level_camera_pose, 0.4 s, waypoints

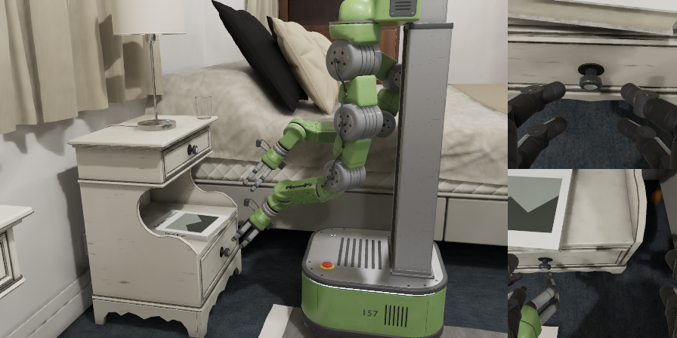R -8 515 1719, -62 77 15, 24 0 97, 126, tips 18 -74 147, 18 74 147, -18 74 147, -18 -74 147. L -62 702 1597, -66 73 16, 23 0 97, 48, tips 18 33 147, 18 -32 147, -18 -32 147, -18 32 147. Camera 968, 0 26 96, 100 2 0
R498629680438577515524500597126t500500500i500500500m500500500r500500500 L485675649434573516523500597048t500500500i500500500m500500500r500500500

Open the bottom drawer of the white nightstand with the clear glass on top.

R498633680 L485680649434573516523500597048
